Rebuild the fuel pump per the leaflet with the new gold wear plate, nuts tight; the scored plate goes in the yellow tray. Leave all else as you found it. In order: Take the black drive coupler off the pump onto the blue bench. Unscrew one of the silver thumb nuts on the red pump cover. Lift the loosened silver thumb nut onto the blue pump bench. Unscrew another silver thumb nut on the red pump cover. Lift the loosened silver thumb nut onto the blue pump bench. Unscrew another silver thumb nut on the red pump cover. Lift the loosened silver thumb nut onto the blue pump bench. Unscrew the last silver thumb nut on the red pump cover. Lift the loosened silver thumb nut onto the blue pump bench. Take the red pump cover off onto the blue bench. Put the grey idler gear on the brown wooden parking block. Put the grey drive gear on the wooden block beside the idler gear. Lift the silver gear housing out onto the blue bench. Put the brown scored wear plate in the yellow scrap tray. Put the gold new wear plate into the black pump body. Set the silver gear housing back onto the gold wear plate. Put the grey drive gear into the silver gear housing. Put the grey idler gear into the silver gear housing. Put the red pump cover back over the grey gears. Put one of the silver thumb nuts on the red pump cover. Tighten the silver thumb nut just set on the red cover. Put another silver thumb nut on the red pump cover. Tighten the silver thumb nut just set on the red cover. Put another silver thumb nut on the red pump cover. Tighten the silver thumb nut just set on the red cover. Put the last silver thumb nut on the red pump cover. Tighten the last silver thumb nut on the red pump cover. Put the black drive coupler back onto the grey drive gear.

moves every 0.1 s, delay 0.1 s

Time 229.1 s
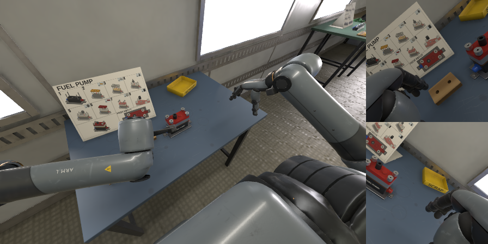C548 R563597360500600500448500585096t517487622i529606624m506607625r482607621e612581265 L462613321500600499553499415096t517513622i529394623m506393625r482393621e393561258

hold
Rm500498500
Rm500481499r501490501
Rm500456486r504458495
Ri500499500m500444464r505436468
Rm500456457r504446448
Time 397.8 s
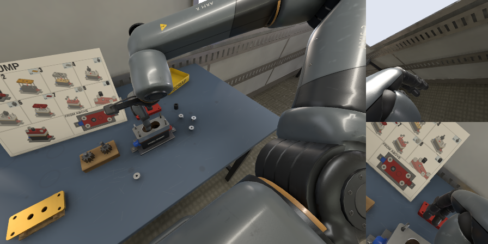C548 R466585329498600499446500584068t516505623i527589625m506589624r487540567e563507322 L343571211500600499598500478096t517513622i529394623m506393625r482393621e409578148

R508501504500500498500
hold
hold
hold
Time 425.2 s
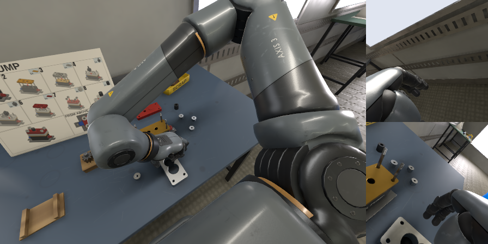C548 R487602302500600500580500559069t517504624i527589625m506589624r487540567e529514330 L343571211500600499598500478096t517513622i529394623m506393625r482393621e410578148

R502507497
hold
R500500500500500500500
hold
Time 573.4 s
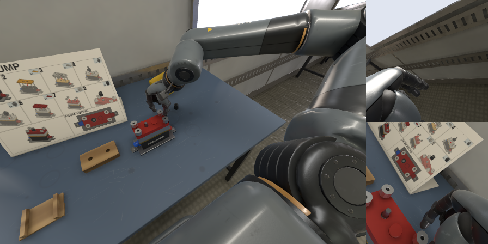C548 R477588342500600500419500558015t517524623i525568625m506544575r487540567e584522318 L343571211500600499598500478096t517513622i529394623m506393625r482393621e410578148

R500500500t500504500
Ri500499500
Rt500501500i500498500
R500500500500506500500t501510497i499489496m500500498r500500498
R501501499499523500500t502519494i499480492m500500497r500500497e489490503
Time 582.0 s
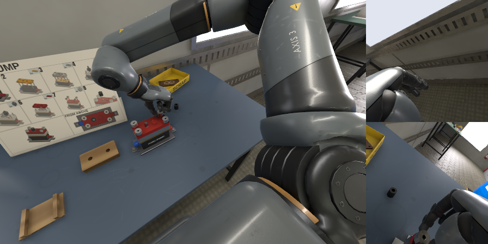C548 R478589340499600500592501540006t516530623i525561625m506544565r487541558e536510329 L343571211500600499598500478096t517513622i529394623m506393625r482393621e410578148

R499500500500557500500t503511497i499488496r500502499
R498499500500556500500t504517495i499483494
R498499500500556501500t504523492i498477490e510512507
R499500501500557501500i498478490
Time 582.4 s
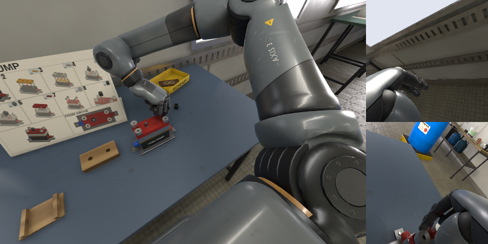C548 R477589340500600501591500458007t516530623i525561625m506545563r486543556e533516332 L343571211500600499598500478096t517513622i529394623m506393625r482393621e410578148

R499500501500556501500t504520493i498479491
R498499501500557501500t505519494i498481492e532503501
R499499501499557501500t506517495
R499500502500557501500t506515496i499484494
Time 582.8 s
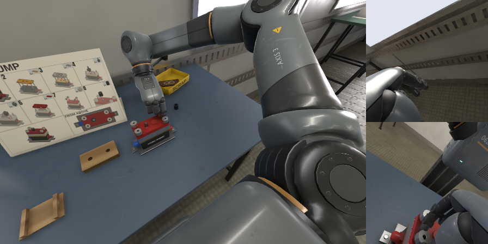C548 R476589341500600501528501404004t515532622i525559624m506545563r486543556e543519334 L343571211500600499598500478096t517513622i529394623m506393625r482393621e410578148

R499500502500557500500t505514496i499486495
R500500502500557501500t505512497i499487496e547496484
R501500502500556501500t504511497i499489496
R501500501500552501500t504509498i499491497e544502480
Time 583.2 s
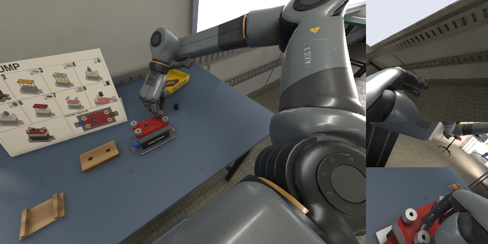C548 R476589342501600501445501416006t516530623i525561625m506545563r486543556e562519330 L343571211500600499598499478096t517513622i529394623m506393625r482393621e410578148

R501501501500546501500t503507499i499493498
R500500501500531501500t503503499i500497499e523505488
R500500500500514500500t501500500i500501500
Rt501499500
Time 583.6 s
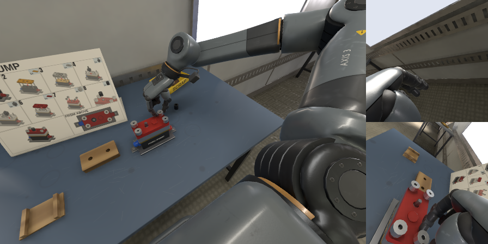C548 R476589343500600500406500467007t514529623i525561625m506545563r486543556e577520322 L343571211500600499598500478096t517513622i529394623m506393625r482393621e409578148

R500500499500500500500t501499500i500502500
Rt501499500i500502500
Rt501497500i500504500
Rt501495500i500505500m500499505r500498504
Rt501496500m500500506r500497506
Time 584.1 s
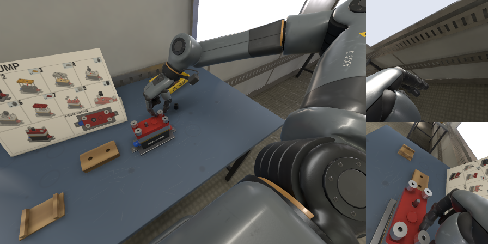C548 R477589342500600500405500470012t515526624i525564625m506545563r486543556e577520322 L343571211500600499598500478096t517513622i529394623m506393625r482393621e410578148

Rt501499500i500503500m500501507r500498507
R500496500m500500506r500499506
R500487500m500499505r500500505
R501479502500497500500m500499504
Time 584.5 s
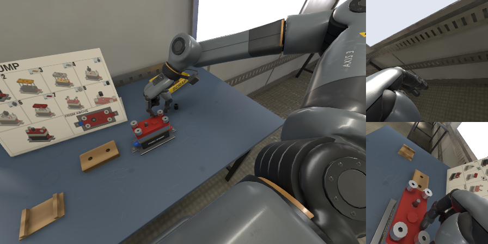C548 R476588342500600500405500470017t516523624i525569625m506545571r487541563e578520322 L343571211500600499598500478096t517513622i529394623m506393625r482393621e410578148

R502476503500492500500
R503481507500483500500
R504490512500471500500
R505499516500460499500
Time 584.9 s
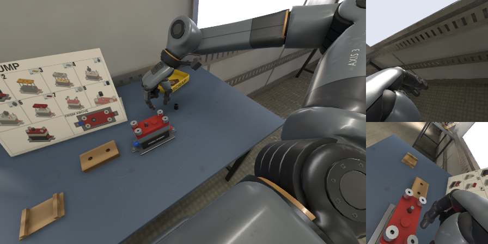C548 R477580344500600501409500458016t517524624i526569625m506544575r487541566e576519322 L343571211500600499598500478096t517513622i529394623m506393625r482393621e409578148

R507504519500452499500e458502522
R507506521500447500500e452503521
R507507520500446500500
R508509520500446499500
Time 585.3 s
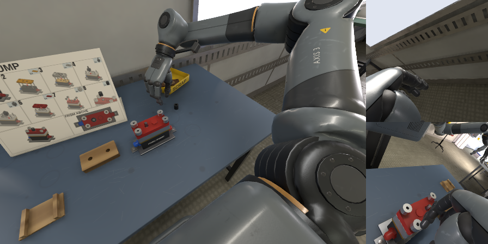C548 R480580351499600501457500410016t517524624i526569625m506544575r487541567e560520330 L343571211500600499598500478096t517513622i529394623m506393625r482393621e410578148

R508513521501446499500
R508517520501447499500
R508520520501446499500e464503503
R508523520501446499500e474499499
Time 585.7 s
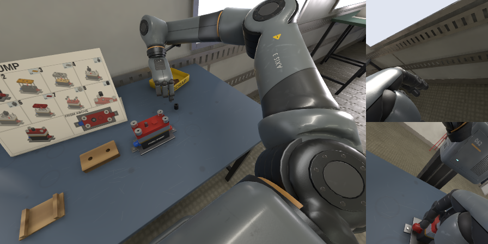C548 R484585360498600500535500406016t517524624i526569625m506544575r487541567e542524336 L343571211500600499598500478096t517513622i529394623m506393625r482393621e410578148

R508525520502446499500e482498499
R509527520502447499500e491496498
R509527520502448499500
R508524518502454499500
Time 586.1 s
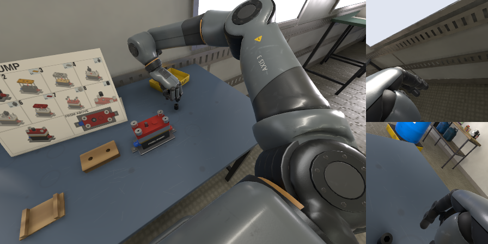C548 R487596369499600499592501460016t517524624i526569625m506544575r487541567e534524335 L343571211500600499598500478096t517513622i529394623m506393625r482393621e410578148

R506521516501461500500
R505516512501470500500
R504510508501480500500
R502506504501489500500
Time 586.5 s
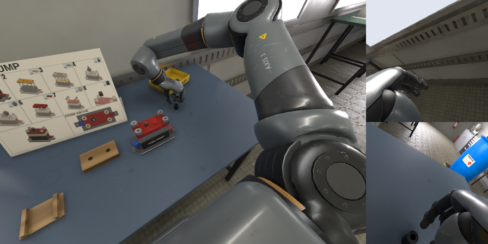C548 R489605375500600499599501517016t517524624i526569625m506544575r487541567e537523335 L343571211500600499598500478096t517513622i529394623m506393625r482393621e410578148

R500502501501496500500
hold
R500500500
hold
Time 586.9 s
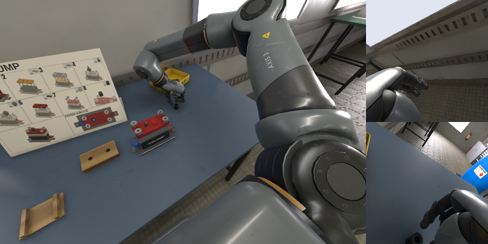C548 R490607376500600500596500527016t517524624i526569625m506544575r487541567e538522335 L343571211500600499598500478096t517513622i529394623m506393625r482393621e410578148

R501501501
R501503501
R501508500
R501514500
R500514500t500505500i499495500
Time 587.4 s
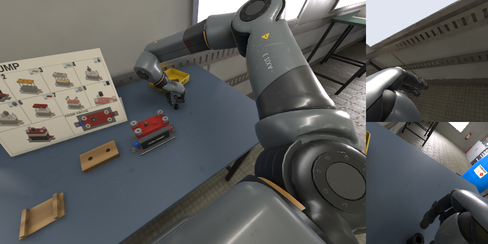C548 R490608376500600500596500527016t517524624i526569625m506544575r487541567e538523335 L343571211500600499598500478096t517513622i529394623m506393625r482393621e410578148

R500508500
R500503500t500505500i499495500
Rt500504500i499495500
Rt501502499i500497499
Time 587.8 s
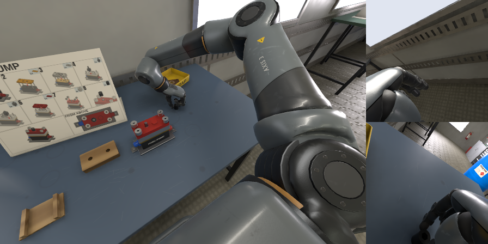C548 R490612376500600500596500527010t517528624i525565625m506544575r487541567e537525336 L343571211500600499598500478096t517513622i529394623m506393625r482393621e410578148

Rt501509498i499490497m500500498r500500498
Rt502516495i499484494m500500497r500500497
Rt502518494i499483493
Rt503519494i499483493m500500497r500500497
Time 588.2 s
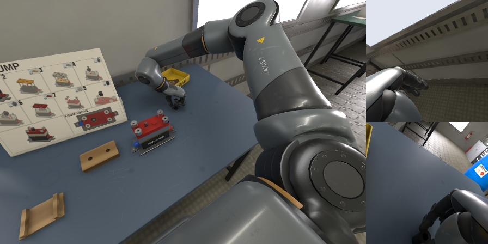C548 R490612376500600500596500527006t516530623i525561624m506544573r487541565e537525336 L343571211500600499598500478096t517513622i529394623m506393625r482393621e410578148

R500495500500499500500i499483493m500500497r500500497
R500486499m500500497
R497475494500494500500m500500497r500500497
R493466486500487500500
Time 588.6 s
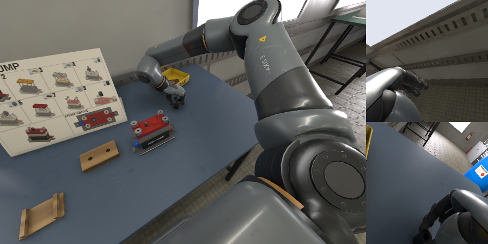C548 R490610376500600500596500527005t514531623i525561624m506544570r487541561e538524335 L343571211500600499598500478096t517513622i529394623m506393625r482393621e410578148

R490461477500478500500t506518495m500500497r500501497e514472487
R486460469500470500500
R483461465500465500500m500500497r500501498
R482461463500464500500
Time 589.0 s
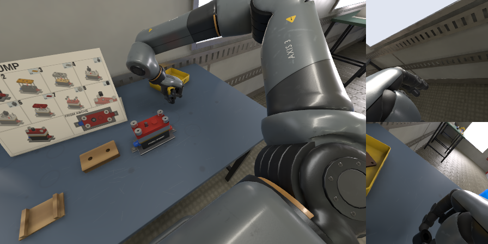C548 R486594367499600500583501556004t514531623i525561624m506544566r487541558e544513330 L343571211500600499598499478096t517513622i529394623m506393625r482393621e410578148

R482468463500464500500
R481480461500462500500t506518494m500501498r500501499
R480491459500460499500e516492491
R480499458499459499500e514495493
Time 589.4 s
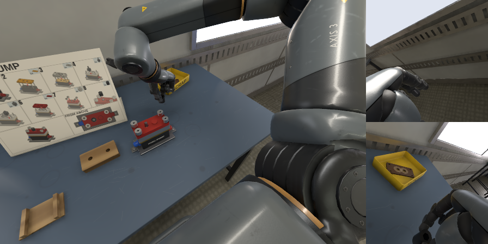C548 R478581351499600500540500592005t515531623i525561624m506544564r487542557e553506325 L343571211500600499598499478096t517513622i529394623m506393625r482393621e409578148

R481503461499461500500e513499496
R484503467500467501500
R488502475499475501500
R492502483499483500500
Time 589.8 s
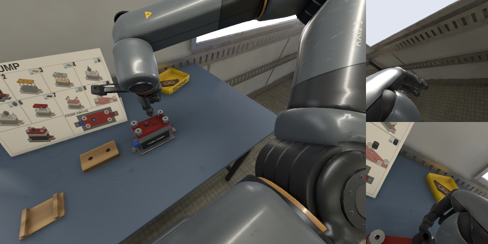C548 R470581334500600501484499599005t515531623i525561624m506545563r486543557e558505323 L343571211500600499598500478096t517513622i529394623m506393625r482393621e410578148

R495501491499491500500
hold
hold
R500500500500500501500
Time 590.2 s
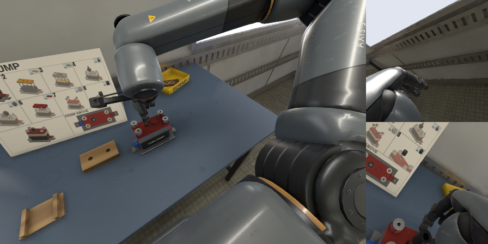C548 R467581329500600500467500595005t515531623i525561624m506545563r486543557e559505323 L343571211500600499598500478096t517513622i529394623m506393625r482393621e410578148

hold
hold
R500500500500505500500
R500500500500510500500t507518494
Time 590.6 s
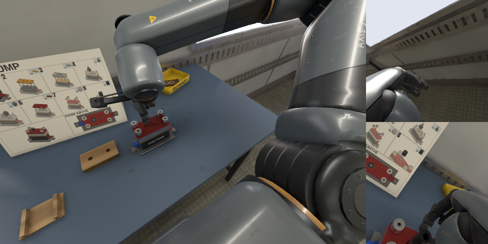C548 R467581329499600500467500594005t515531623i525561624m506545563r486543557e559506323 L343571211500600499598500478096t517513622i529394623m506393625r482393621e410578148

R499500499500512499500
R499500499500512499500
R499499499500513500500
R500499499500513500500
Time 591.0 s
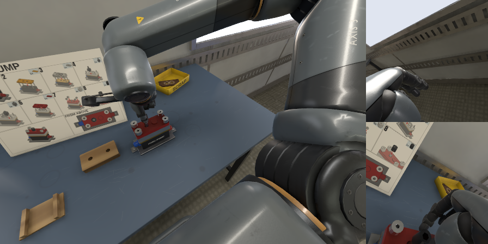C548 R467582329500600500483500599005t516531623i525561624m506545563r486543557e554504323 L343571211500600499598500478096t517513622i529394623m506393625r482393621e410578148

R500500500501512500500e485494498
R500501500501511500500
R500502499500506499500
R500503500
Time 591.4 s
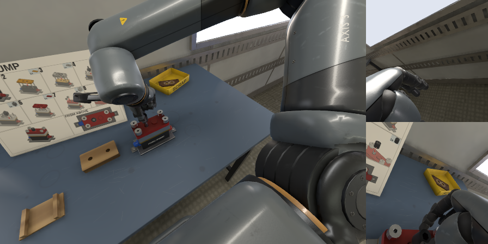C548 R467582328500600501501499600005t517531623i525561624m506545563r486543557e548502323 L343571211500600499598500478096t517513622i529394623m506393625r482393621e410578148

R500504501
R500504500
R500504500
R500504500
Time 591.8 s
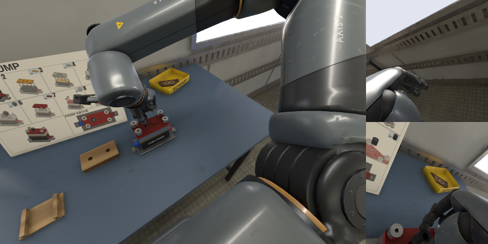C548 R467583328501600500503500600005t517531623i525561624m506545563r486543557e546502323 L343571211500600499598500478096t517513622i529394623m506393625r482393621e410578148

R500504500
R501503500
R501504500
R500505500
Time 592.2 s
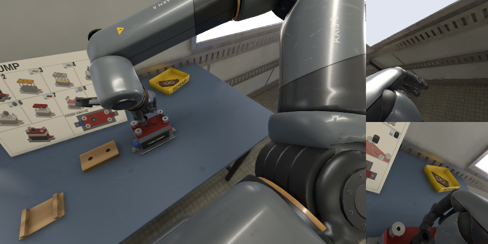C548 R467585328501600500503500600005t517531623i525561624m506545563r486543557e546503324 L343571211500600499598500478096t517513622i529394623m506393625r482393621e410578148

R500506500
R500506500500501501500
R500505500
R500504500500500500500
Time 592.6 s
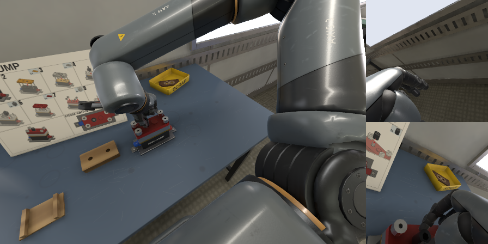C548 R467587328500600500503500600005t517531623i525561624m506545563r486543557e545503324 L343571211500600499598500478096t517513622i529394623m506393625r482393621e410578148

R500503500
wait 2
Rt502509497i499491497
Rt500499500i500499500
Ri500501500
R500500500t500499500i500502500
